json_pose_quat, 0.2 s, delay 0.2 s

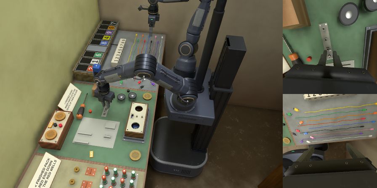R 323 -307 1092, 0 0 -100, 0 -100 0, 110. L 518 243 872, 0 0 -100, -97 24 0, 20. Base. Camera 177 1069 1890, 10 -68 -72, -99 -17 2
{"right": {"position": [0.323, -0.307, 1.092], "rotation": [0.000, -1.000, 0.000, 0.001], "gripper": 0.110}, "left": {"position": [0.518, 0.243, 0.872], "rotation": [0.001, 0.615, -0.788, 0.001], "gripper": 0.020}, "base": [0.000, 0.000, 0.000]}

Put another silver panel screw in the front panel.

{"left": {"position": [0.516, 0.242, 0.858]}}
